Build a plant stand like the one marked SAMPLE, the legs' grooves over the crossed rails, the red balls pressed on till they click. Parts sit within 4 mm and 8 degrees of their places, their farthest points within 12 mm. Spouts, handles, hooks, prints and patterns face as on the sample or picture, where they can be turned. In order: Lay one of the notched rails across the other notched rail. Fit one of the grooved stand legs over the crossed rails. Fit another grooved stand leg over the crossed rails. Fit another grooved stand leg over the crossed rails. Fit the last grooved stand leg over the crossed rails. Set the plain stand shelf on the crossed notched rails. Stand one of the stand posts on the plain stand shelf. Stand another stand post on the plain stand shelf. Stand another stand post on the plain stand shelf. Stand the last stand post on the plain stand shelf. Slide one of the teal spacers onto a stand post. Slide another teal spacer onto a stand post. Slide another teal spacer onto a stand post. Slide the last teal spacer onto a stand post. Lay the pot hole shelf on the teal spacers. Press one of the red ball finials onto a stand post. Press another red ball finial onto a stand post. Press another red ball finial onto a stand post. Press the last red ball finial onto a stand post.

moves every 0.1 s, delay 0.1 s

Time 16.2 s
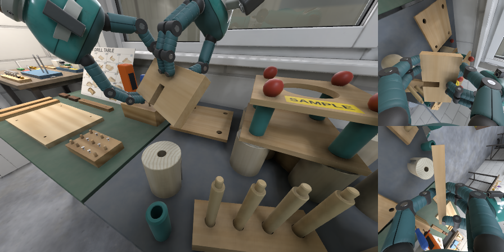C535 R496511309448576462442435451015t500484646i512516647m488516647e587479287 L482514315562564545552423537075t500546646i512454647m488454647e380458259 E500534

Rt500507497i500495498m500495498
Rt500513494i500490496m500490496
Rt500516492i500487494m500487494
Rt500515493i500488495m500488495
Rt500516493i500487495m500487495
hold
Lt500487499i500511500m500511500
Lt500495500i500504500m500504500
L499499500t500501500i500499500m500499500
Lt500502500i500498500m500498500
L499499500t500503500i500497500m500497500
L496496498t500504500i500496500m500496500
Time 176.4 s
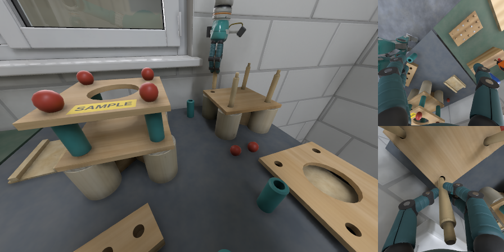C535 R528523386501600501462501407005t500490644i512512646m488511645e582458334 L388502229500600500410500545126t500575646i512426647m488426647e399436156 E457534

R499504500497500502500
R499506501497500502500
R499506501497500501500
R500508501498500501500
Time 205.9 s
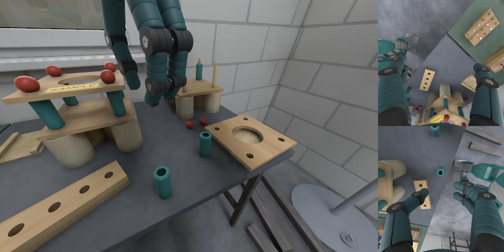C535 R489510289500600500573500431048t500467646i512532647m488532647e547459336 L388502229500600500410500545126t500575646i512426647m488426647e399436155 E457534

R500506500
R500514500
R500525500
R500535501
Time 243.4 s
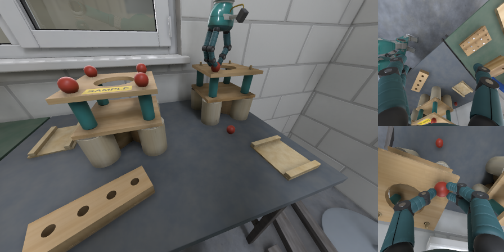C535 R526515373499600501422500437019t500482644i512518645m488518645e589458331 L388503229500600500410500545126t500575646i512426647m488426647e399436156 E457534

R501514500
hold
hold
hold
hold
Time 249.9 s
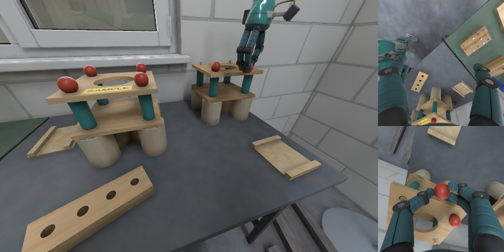C535 R550514363499600500426499433025t500479645i512520646m488521646e608443317 L388502229500600500410500545126t500575646i512426647m488426647e399436156 E457534

R524491540500518499500
R519494533500515500500
R513499522501510500500
R508503513501506499500
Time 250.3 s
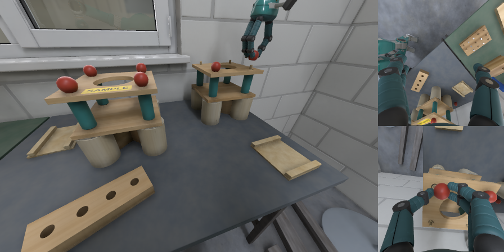C535 R560509380500600499411499455025t500479645i512520646m488521646e605447320 L388502229500600500410500545126t500575646i512426647m488426647e399436156 E457534

R503503505
hold
R500500500
hold
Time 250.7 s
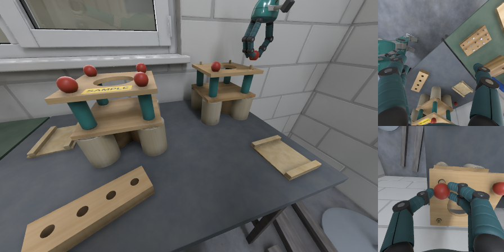C535 R562510384500600500408500460025t500479645i512520646m488521646e604449322 L388502229500600500410500545126t500575646i512426647m488426647e399436156 E457534

hold
R500504500
R500508500
R499511499
R499512500
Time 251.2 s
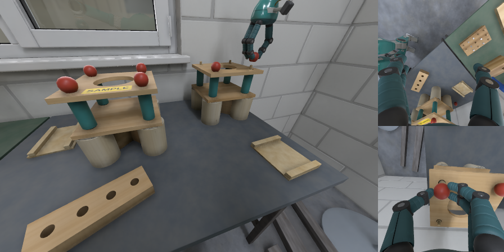C535 R562511384501600500408500460025t500479645i512520646m488521646e604449322 L388502229500600500410500545126t500575646i512426647m488426647e399436156 E457534

R500511500
R500509500
hold
R500502500
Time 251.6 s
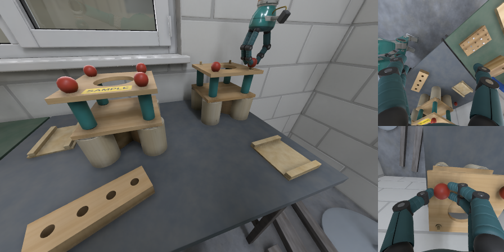C535 R562516384500600500408500460025t500479645i512520646m488521646e604450322 L388502229500600500410500545126t500575646i512426647m488426647e399436156 E457534

hold
hold
R500499499t500506498i500496499m500495499
Rt500502500i500499500m500498500
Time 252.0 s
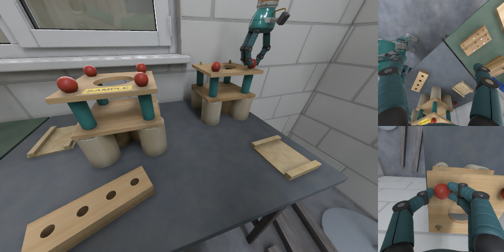C535 R562516384500600500408500460025t500479645i512520646m488521646e604450322 L388502229500600500410500545126t500575646i512426647m488426647e399436156 E457534

Rt500499500i500501500m500501500
Rt500498500i500502500m500502500
Rt500497500i500503500m500503500
Rt500496500i500504500m500504500
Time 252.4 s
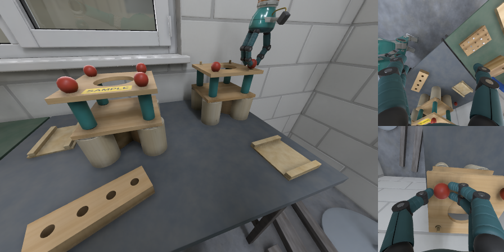C535 R562516384500600500408500460029t500477645i512522646m488523647e604450322 L388502229500600500410500545126t500575646i512426647m488426647e399436156 E457534

R500498500t500493500i500507500m500506500
R499496501t500504500i500496500m500495500
Rt500505500i500495500m500495500e498495500
R500499500t500505500i500495500
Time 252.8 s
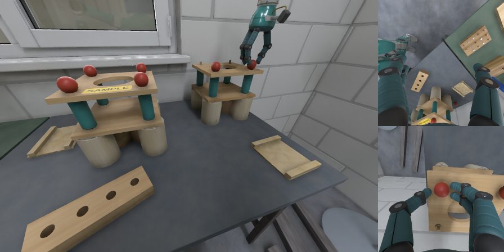C535 R562515384500600500408500460033t500475645i512524647m488524647e604450322 L388502229500600500410500545126t500575646i512426647m488426647e399436156 E457534

R500499500t500505500i500495500m500495500
R500499500t500503499i500498499m500497499
R500504500t500515494i500488496m500488496
R500507500t500525488i500481492m500480492
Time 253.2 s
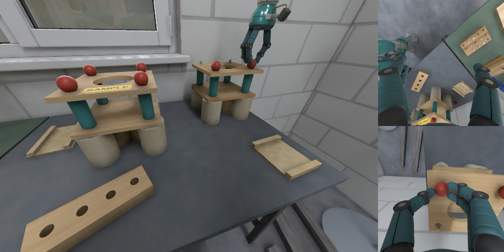C535 R562515384500600500408500460023t500480645i512519646m488519646e604448322 L388502229500600500410500545126t500575646i512426647m488426647e399436156 E457534

R500508500t500527487i500479492m500478491
R500510500t500528486i500478491m500478491
R500511500i500477490m500477490
R500512500
Rt500528486i500477491
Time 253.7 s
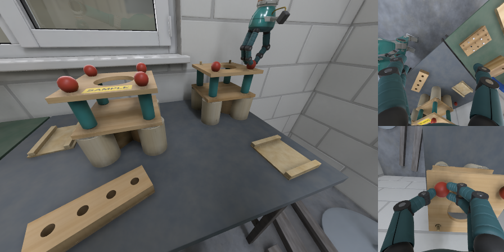C534 R562516384500600501408500460019t500482644i512518645m488518646e604449322 L388502229500600500410500545126t500575646i512426647m488426647e399436156 E457534

Rt500528485
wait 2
R501507500t500524489i500480492m500480492
R501503500t500516494i500487496m500486496
R500501500t500505498i500495499m500495499
R500500499t500499500i500501500m500501500
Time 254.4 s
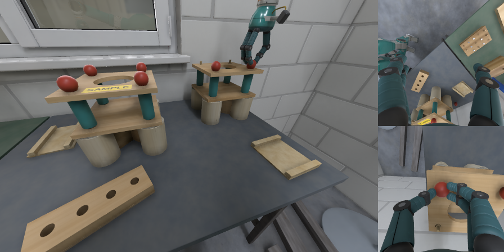C535 R562515384500600500408500460019t500483643i512519646m488518646e604449322 L388502229500600500410500545126t500575646i512426647m488426647e399436156 E457534

Rt500498500i500502500m500502500
Rt500497500i500504500m500503500
R500501500t500496500i500504500m500504500
R500500500t500488501i500510500m500512500
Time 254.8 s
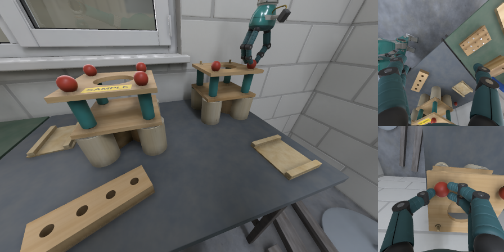C535 R562515384500600500408500460024t500480644i512521646m488521646e604448322 L388502229500600500410500545126t500575646i512426647m488426647e399436156 E457534

R500493500t500488501
R500486500t500491501i500507500m500508500
R500480500501500500500t500496501i500504501m500503500
R498478499
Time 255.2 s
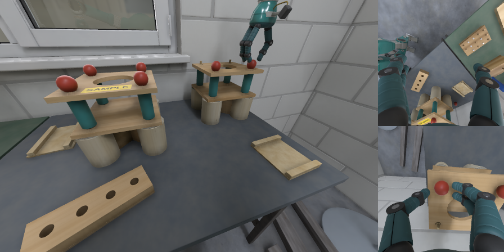C535 R562512384500600500408500460045t500468645i512530646m488531646e604448322 L388502229500600500410500545126t500575646i512426647m488426647e399436155 E457534

R489481496501502500500
R478488492501504500500
R465494487501505499500
R455498484501507499500
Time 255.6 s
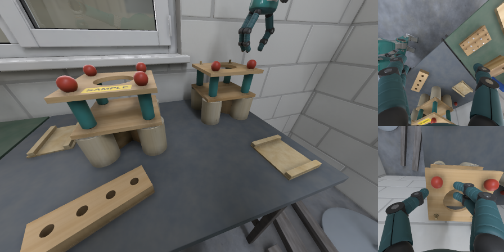C535 R557504382500600502407501462048t500467645i512532647m488532646e603446322 L388502229500600500410500545126t500575646i512426647m488426647e399436156 E457534

R447500482502509499500
R444500480502509499500
R442500479502509500500
R441500479502510500500
